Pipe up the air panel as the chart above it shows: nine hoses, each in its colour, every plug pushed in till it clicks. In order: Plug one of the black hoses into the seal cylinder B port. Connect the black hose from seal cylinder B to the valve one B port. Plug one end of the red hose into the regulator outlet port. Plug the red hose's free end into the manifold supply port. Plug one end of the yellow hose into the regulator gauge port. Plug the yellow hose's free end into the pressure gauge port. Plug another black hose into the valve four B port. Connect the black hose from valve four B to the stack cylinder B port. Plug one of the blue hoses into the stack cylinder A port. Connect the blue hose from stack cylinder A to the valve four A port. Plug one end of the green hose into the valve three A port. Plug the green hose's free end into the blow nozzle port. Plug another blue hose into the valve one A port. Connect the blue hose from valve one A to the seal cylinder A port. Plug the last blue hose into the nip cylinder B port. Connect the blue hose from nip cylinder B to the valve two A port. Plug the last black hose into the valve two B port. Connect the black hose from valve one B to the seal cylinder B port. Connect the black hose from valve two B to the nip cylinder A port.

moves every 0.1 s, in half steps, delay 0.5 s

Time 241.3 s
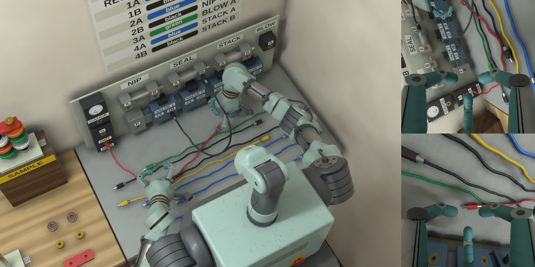C560 R519928520487599491409484461042t500471633i525515632m475514633e574859473 L465905454495543590536585462041t500529633i524486633m475486632e451891334

hold
R498502495t500505500i497498500m504498500 Lt500495500i496502500m503502500
R497506494t500513500i490494500m511494500 Lm504502500
R492514489 Lt500495500i496502500m504502500
R491518486t500510499i490494500m511494499 Lt500501500i499500500m501500500
R488520484t500498499i499499499m502499498 Lt500499499i496502498m504502498
R488520484t500501498i495497497m506497496 Lt500499500i499501500m502501500
R490518485t500501500i497498500m502499500 Lt500498499i496503498m504502498
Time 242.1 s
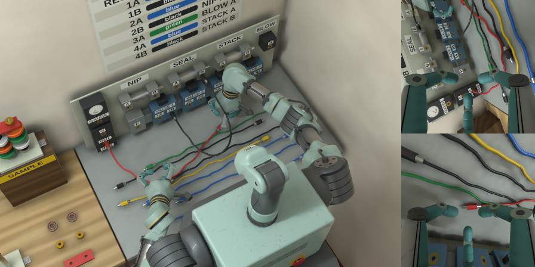C560 R519928519487599491409484462038t500473633i524514632m476514633e574859472 L465905454495543590536585462038t500527633i523487633m476486632e451891334

R494516490t500503501 Lt500499501i501500501m500500501
R499514493t500503501 Lt500497499i496502499m504502499
R500512496t500502499i497498498m503498498 Lt500500501i502499501m499500501
R499508497t500502500i499500500m500499500
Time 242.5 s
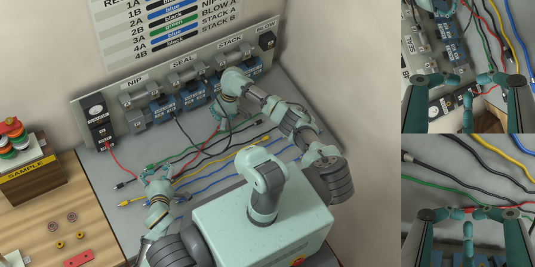C560 R517932518487599491409484461018t500483632i515509632m486508632e572861471 L465905454495543590536585462031t500524632i520488632m479488632e451891334

R499506497t500501499i498499499m502499499 Lm498499501
R501504498t500499500i501500500m499500500
R502504496t500497501i503502501m497502501
R502504496t500495501i505503501m495503501
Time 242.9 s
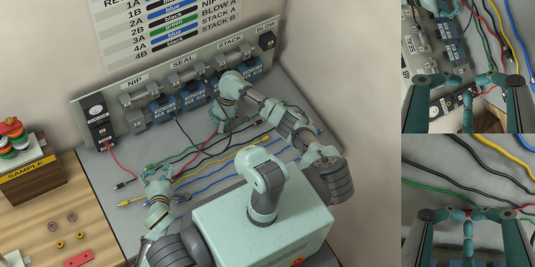C560 R516935516487599491409484461012t500486632i512507632m488507632e571862470 L465905454495543590536585462026t500522632i518490632m482489631e451891334

R503506495t500495502
R503506499t500495503
R499504502t500495502
R497500505t500498501
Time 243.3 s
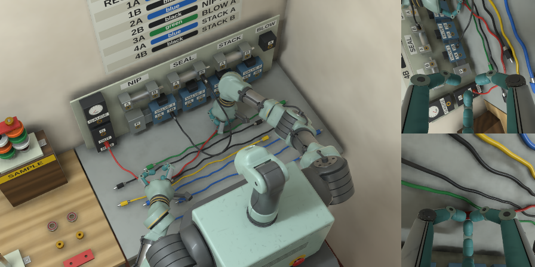C560 R516936516487599491409484462009t500487631i510506631m489506631e570862470 L465905454495543590536585462029t500523633i520489632m481489632e451891334

R497498505t500498500i502501500m498501500
R500498504
R502502505t500500499
R504504505
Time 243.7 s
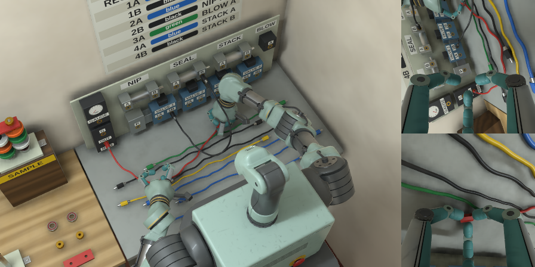C560 R516937516487599491409484461019t500482633i515509632m485509632e570863470 L465905454495543590536585462029t500523633i520489632m481489632e451891334

R504506505
R505504503
R502504501
R500504500
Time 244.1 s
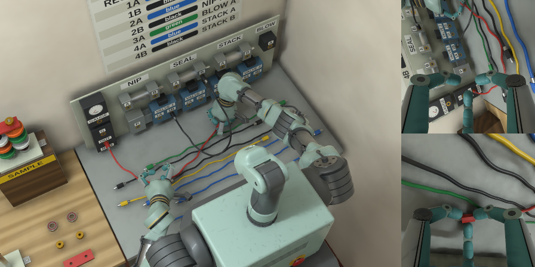C560 R516938517487599491409484461023t500480633i516509632m484509632e568862470 L465905455495543590536585462029t500523633i520489632m481489632e451891334

Rt500504500m503498500
R501502498t500504501m504498500
R499502497t500504501m502499500
R498502499t500503501m499501500
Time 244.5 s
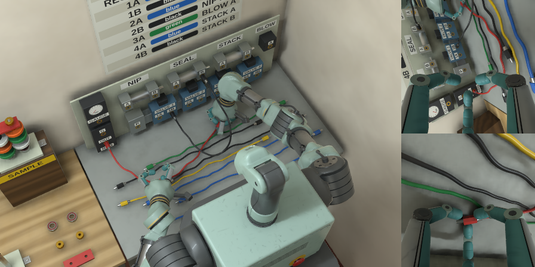C560 R516939518487599491409484462024t500480632i517510633m483510632e566861470 L465905454495543590536585462029t500523633i520489632m481489632e451891334

R498502499t500501499i495498497m504497497
Rt500503497i490495494m510494493
Rt500506496i486493492m514491491
Rm513493492
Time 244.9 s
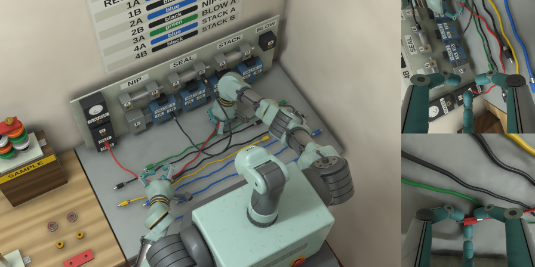C560 R516940519487599491409484461020t500484632i518510633m484509633e565861470 L465905454495543590536585462029t500523633i520489632m481489632e451891334

Ri489495493m512494493
R504490497i492499496
R508482498i492501496m511492493
R516468500t500503498i494502497m509493494
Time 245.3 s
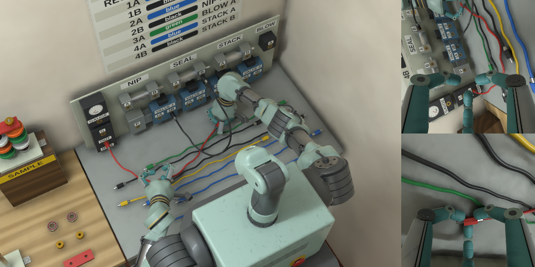C560 R516940519487599491409484461018t500485630i517509632m485508631e564860470 L465905454495543590536585462029t500523633i520489632m481489632e451891334

R524454501500498500500t500501499i495504498m507494495
R538442497502496501500
R550436491504492502500m508493495
R569436478505488503500
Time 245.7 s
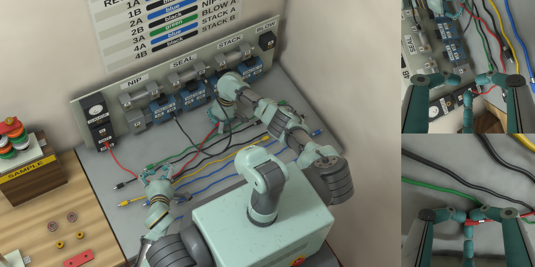C560 R516940519487599491409485461013t500487630i514504630m486509631e564860470 L465905455495543590536585462029t500523633i520489632m481489632e451891334

R580438465506484506500t500502499i494503498m509493494
R585444450508482506500t500503498i493502497m510493493
R585448439510480507500t500504497i492501496m512492491
R576452425513478509500i491501496
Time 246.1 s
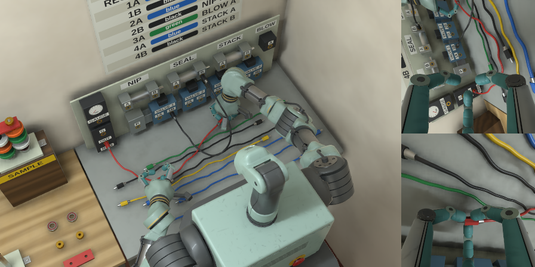C560 R520933520487599492410485460014t500487630i514505630m485509631e570861471 L465905454495543590536585462029t500523633i520489632m481489632e451891334

R562454413514478512500t500504498
R544456401516482513500i492501496
R522454394517484516500
R500454394518486517500e574502455
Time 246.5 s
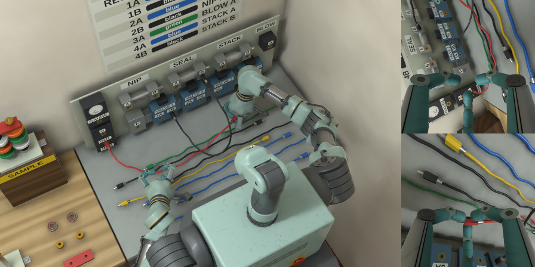C560 R532924515485599495414484452014t500487630i513506630m485508632e590862470 L465905454495543590536585462029t500523633i520489632m481489632e451891334

R478454396517486518500t500503499i493502497m511493493e548508460
R455454406517486518500t500504498i492502496m513493491e518518471
R437454414516486517500e492522485
R419454427515486515500m513492491e462528498
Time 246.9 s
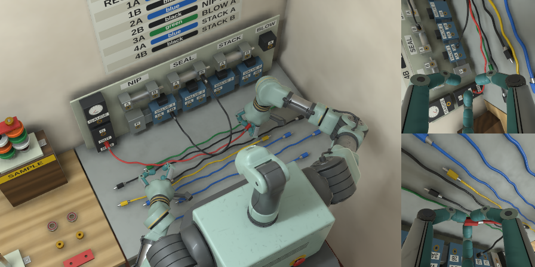C560 R541918504480598500420484443013t500487630i512506631m484508632e611861464 L465905455495543590536585462029t500523633i520489632m481489632e451891334

R406456439511486513500e435530511
R392458456510484507500e408528524
R382464471505482503500e385522537
R371470491500478496500e361510548
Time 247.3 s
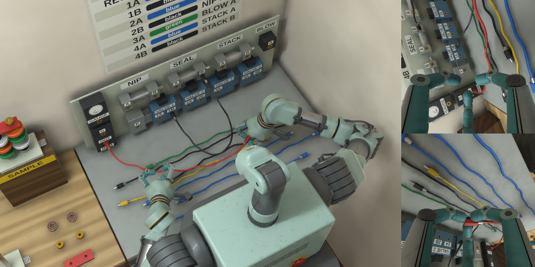C560 R538910486469595509427483434013t500487630i512506631m484508632e622862457 L465905454495543590536585462029t500523633i520489632m481489632e451891334

R363474506498476492500
R357476517495474488500
R355476522493474487500
R355476522493474487500
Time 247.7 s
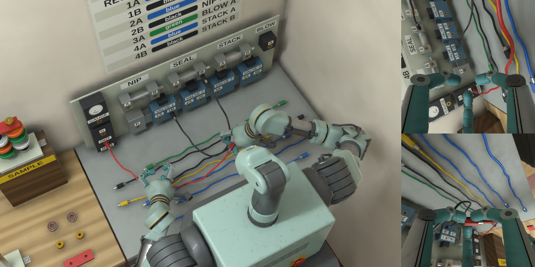C560 R525904477463592513432483428013t500487630i512506631m484508632e614866458 L465905455495543590536585462029t500523633i520489632m481489632e451891334

R357478522494474486500e330456521
R371480517495476488500e344458508
R390482516497480489500e363460498
R416486512498486492500
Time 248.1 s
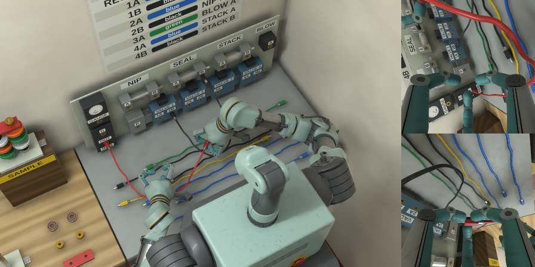C560 R501900478466594507443485419013t500487630i512506631m484508632e591867466 L465905455495543590536585462029t500523633i520489632m481489632e451891334

R442488510498490495500t499503498i493503496m513492490
R469492504
hold
R498496499
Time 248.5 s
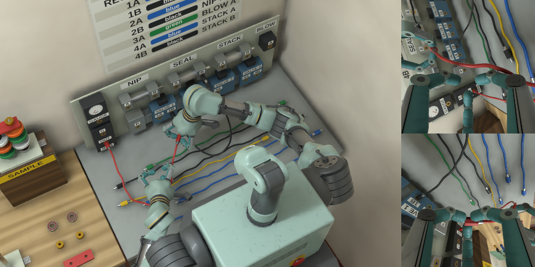C560 R479897481473596498454485413013t500487630i512506631m484508632e564860471 L465905454495543590536585462029t500523633i520489632m481489632e451891334

Rt500501500i495504499m511493492
Rt500500501i497504499m509494493
hold
Ri496504499m512492491
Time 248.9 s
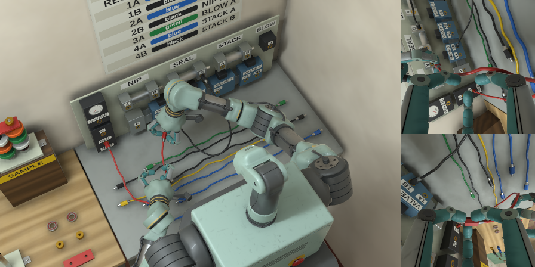C560 R469896483476597496458486410013t500488630i513506631m484508632e550855470 L465905454495543590536585462029t500523633i520489632m481489632e451891334

Rt500501499
R503496499
hold
hold
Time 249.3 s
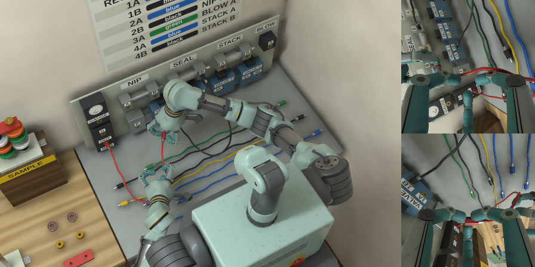C560 R469896483476597496458486410014t500487630i513507631m485508632e550855470 L465905454495543590536585462029t500523633i520489632m481489632e451891334

L504486497505502498500
L506470494514504496500
L506446489524508493500
L508424486534512491500
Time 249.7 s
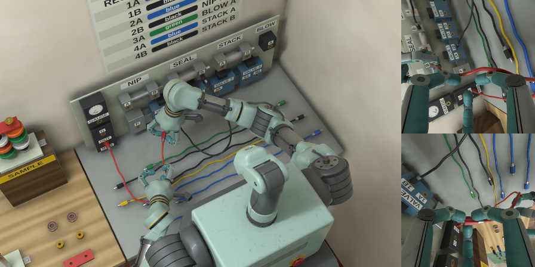C560 R469896483476597496458486410014t500486630i514507631m485508631e550855470 L465905454495543590536585462029t500523633i520489632m481489632e451891334

L508408484542514489500
L511402483545516488500
L512410486545516488500
L512426490542514489500
L511454497532510492500
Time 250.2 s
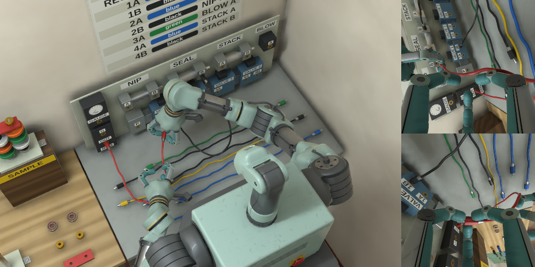C560 R469896483476597496458486410015t500486630i514507631m485508631e550855470 L465902454496539592537586464029t500523633i520489632m481489632e450890332

L508480502521506495500
L507496504511504497500
hold
hold
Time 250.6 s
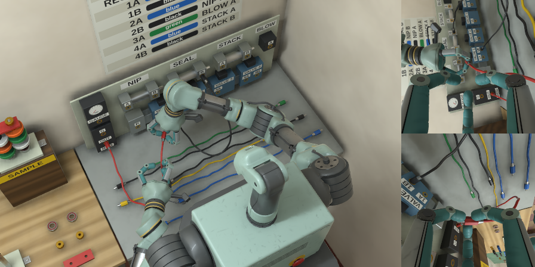C560 R469896483476597496458486410014t500486630i514507631m485508631e550855470 L467886452507515599541590483029t500523633i520489632m481489632e447888326

hold
hold
hold
hold
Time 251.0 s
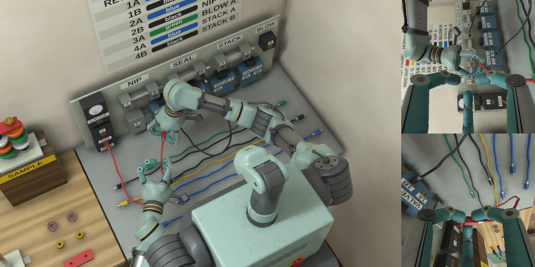C560 R469896483476597496458486410014t500486630i514507631m485508631e550855470 L468880452511501599544590494029t500523633i520489632m481489632e449888325

L503498499
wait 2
L502508508502500501500
L500520521504500500500
L497542539509498500500
L493558555512498499500
L494562571512498499500
L495556581511498501500
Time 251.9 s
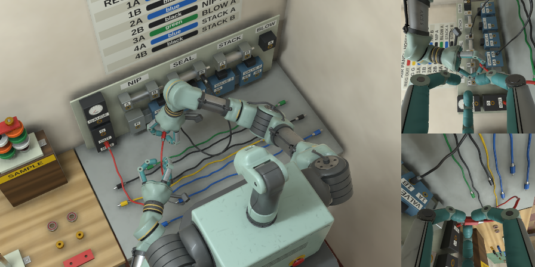C560 R469896483476597496458486410014t500486630i514507631m485508631e550855470 L469881452512500599544589495029t500523633i520489632m481489632e449888325

L499538583
L502520581
L505504571
L507496558500500500500
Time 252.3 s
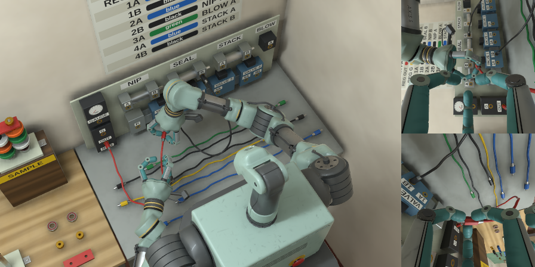C560 R469896483476597496458486410014t500486630i514507631m485508631e550855470 L468888458511495599545590499029t500523633i520489632m481489632e453891329

L506494540
L505496525
L503496511
hold
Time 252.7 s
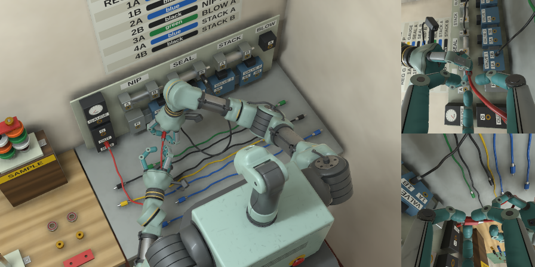C560 R469896483476597496458486410014t500486630i514507631m485508631e550855470 L467894472511491599544590503029t500523633i520489632m481489632e457894342

hold
Lt500495499i497502500m503502500
Lt500494499i496502500m504502500
Lt500494500
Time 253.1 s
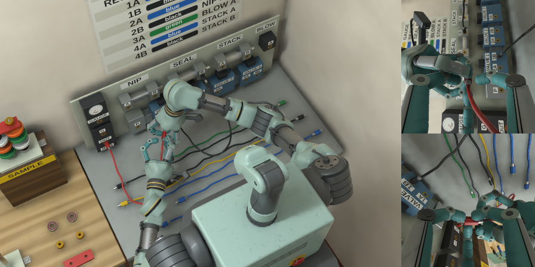C560 R469896483476597496458486410014t500486630i514507631m485508631e550855470 L468894479511491599544590503029t500523633i520489632m481489632e458894350

Lt500496500i496502500m504502500
Lt500497500i496502500m504502500
Lt500497500i496502500m504502500
Lt500496500i496502500m504502500
Lt500496500i496502500m504502500
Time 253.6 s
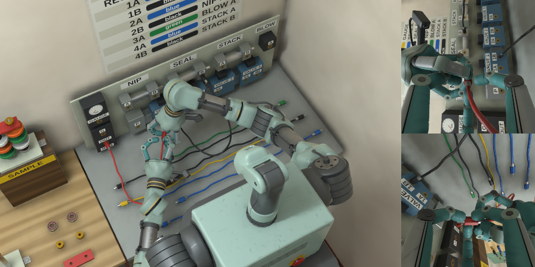C560 R469896483476597496458486410014t500486630i514507631m485508631e550855470 L468894479511491599544590503024t500519632i518490632m482490632e458894350

Lt500496500i496502500m504503500
Lt500501500i496503500m504503500
Lt500500499i500501500m500501500
Lt500496497i495503496m505503496
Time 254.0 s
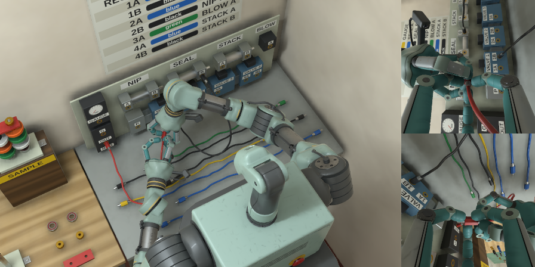C560 R469896483476597496458486410014t500486630i514507631m485508631e550855470 L468894479511491599544590503015t500515632i514492632m487492632e458894350

hold
Ri495503497 Lt500494497i494503495m506503495
Li493504495m507504495
Lt500494497
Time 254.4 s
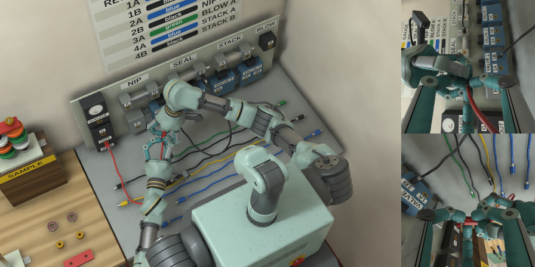C560 R469896483476597496458486410014t500486630i513507631m485507631e550855470 L468894479511491599544590503007t500511633i510494633m490494633e458894350

Lt500494496i492505494m509505494
Lt500493496i491505493m509505493
Li490506493m510506493
Rt500501500i497502499m506496496 Lt500492495i490506492m511506492
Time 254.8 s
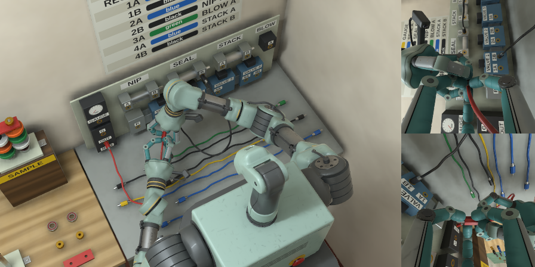C560 R469896483476597496458486410015t500486630i514507631m485507631e550855470 L468894479511491599544590503006t500511632i510494632m490494632e458894350

R503496499t500500501i500500501m501500500 Li489507491m511507491
Rt500498500i501501500m499501500 Lt500491494i488507490m512507490
Rt500497500i503502500m498501500
Rt500496500i504503500m497501500 Lt500490493i487508489m514508489
Rt500490501i508505501m493504500
Rt500486502i508505501m491506500 Lt500489492i486509488m515509488
Rt500490501i507505501m494505500
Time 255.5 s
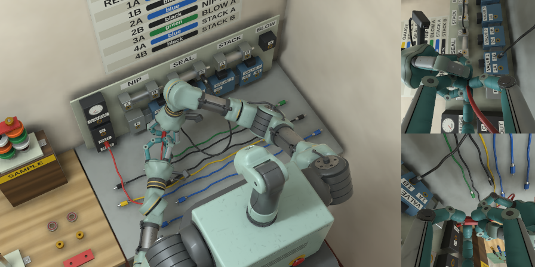C560 R469896483476597496458486410016t500486631i514507631m484508632e550855470 L468894479511491599544590503006t500511632i509494632m490494632e458894350

Rt500495501
hold
hold
hold
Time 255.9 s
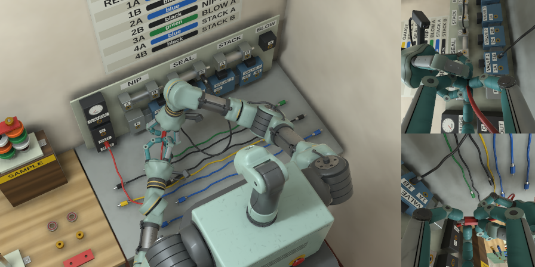C560 R469896483476597496458486410028t500479631i519510632m479510632e550855470 L468894479511491599544590503006t500511632i509494632m490494632e458894350

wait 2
R504496497
hold
R505490498
R505480498
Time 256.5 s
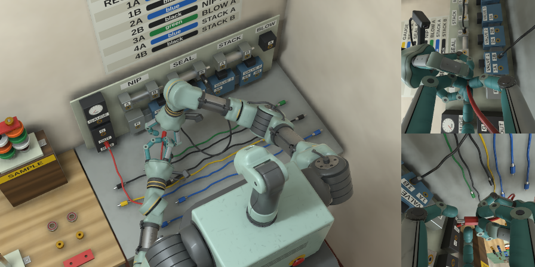C560 R469896483476597496458486410042t500471632i525514632m475514632e550855470 L468894479511491599544590503006t500511632i510494632m491494633e458894350

R509462500
R515444501
R518442500
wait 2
R504492497
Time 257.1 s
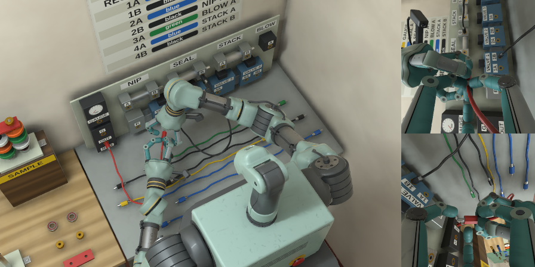C560 R469894483476597496458486410042t500471632i525514632m475514632e550854470 L468894479511491599544590503006t500511632i510494632m491494633e458894350

Le490496506
R501496498
hold
Le487496507
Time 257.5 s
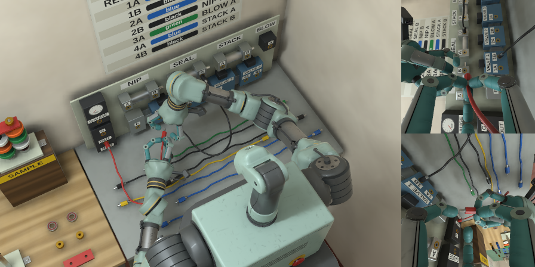C560 R471887484476597496458486410042t500471632i525514632m475514632e552850474 L468894479511491599544590503006t500511632i510494632m491494633e458894350

hold
hold
Le486494506
hold
